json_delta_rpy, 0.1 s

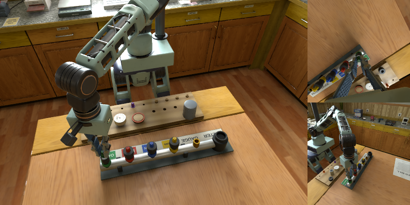R 595 -224 132, 0 0 -100, -37 -93 0, 13. Base. Camera 976 -139 694, -69 15 -71, 23 97 -2

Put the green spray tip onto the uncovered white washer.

{"arm": {"position": {"x": 0.6, "y": 0.0, "z": -2.9}, "grip": 0.06}}
